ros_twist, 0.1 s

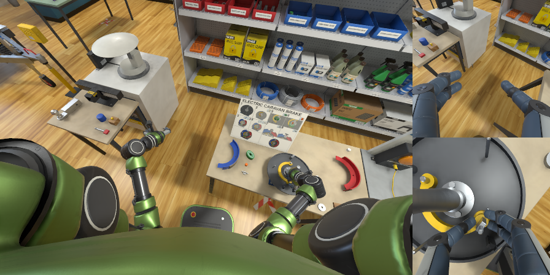R 380 -465 880, 9 -20 -97, -88 -47 2, 15, tips 0 -17 145, 12 13 146, -12 17 147. L 497 320 1106, 72 26 -64, 34 -94 0, 69, tips 0 44 145, 12 -43 146, -12 -42 146. Base. Camera 98 7 1791, 49 6 -87, 12 -99 0

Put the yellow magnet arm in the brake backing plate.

right_twist: {linear: {x: 0.000, y: -0.003, z: -0.003}, angular: {x: 0.00, y: 0.00, z: 0.00}}
right_gripper: {position: 0.000}
right_thumb: {thumb_x: 0.000, thumb_y: 0.000, thumb_z: 0.000}
right_index: {index_x: 0.000, index_y: 0.000, index_z: 0.000}
right_middle: {middle_x: 0.000, middle_y: 0.000, middle_z: 0.000}
left_twist: {linear: {x: 0.000, y: 0.000, z: 0.000}, angular: {x: 0.00, y: 0.00, z: 0.00}}
left_gripper: {position: 0.070}
left_thumb: {thumb_x: 0.000, thumb_y: 0.000, thumb_z: 0.000}
left_index: {index_x: 0.000, index_y: 0.000, index_z: 0.000}
left_middle: {middle_x: 0.000, middle_y: 0.000, middle_z: 0.000}
cmd_vel: {linear: {x: 0.000, y: 0.000}, angular: {z: 0.00}}
